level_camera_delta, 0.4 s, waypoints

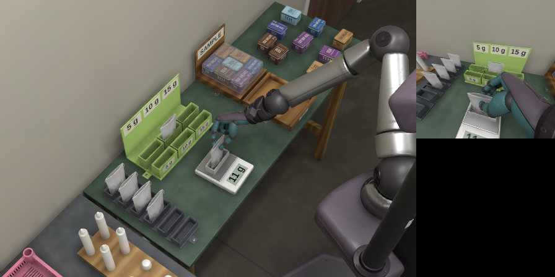R 34 1371 978, -36 80 -48, -81 -1 59, 8, tips 15 34 124, 24 56 125, 6 57 125, -10 40 64, -21 39 58. Base. Camera 1497, 0 81 59, 100 0 0

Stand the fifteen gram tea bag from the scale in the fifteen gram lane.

R491441534500500501492t501507498i499495499m500496499r500500496l500500497 B500500500
